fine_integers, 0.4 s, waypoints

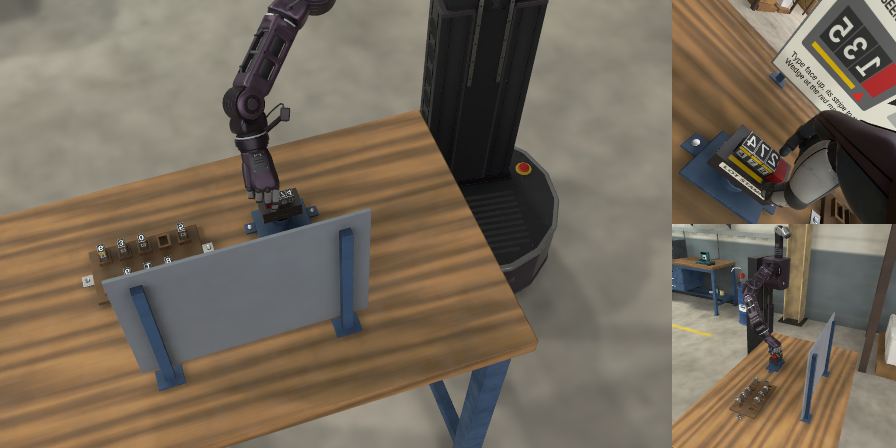R 415 -607 84, 1 -1 -100, 99 13 1, 21, tips 12 16 104, 13 63 106, 6 36 59, -8 34 51, -18 34 47. Base. Camera 1459 -648 1461, -57 9 -82, 18 98 -1
41458,-60660,8383,20549,23522,-25,2090,1225,1618,10450,1261,6289,10564,555,3648,5942,-801,3382,5143,-1837,3353,4663,0,0,0

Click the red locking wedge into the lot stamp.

41525,-60832,10712,20551,23531,-26,2813,1225,1118,10450,1261,6789,10564,556,3634,6249,-801,3382,5443,-1746,3342,4911,-4,-7,-6
